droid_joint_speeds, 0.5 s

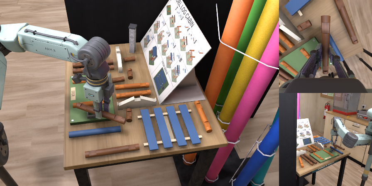R joints -103 99 73 130 -108 -96 -3, 506 205 89, 0 -1 -100, -44 -90 1, 20. Torso joints 618. Base. Camera 569 -360 773, 8 68 -73, 100 -8 3

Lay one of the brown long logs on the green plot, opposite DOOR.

[-0.17, -0.05, 0.08, -0.40, 0.15, -0.05, 1.81, 1.00, 0.001, 0.000, 0.000, 0.000]
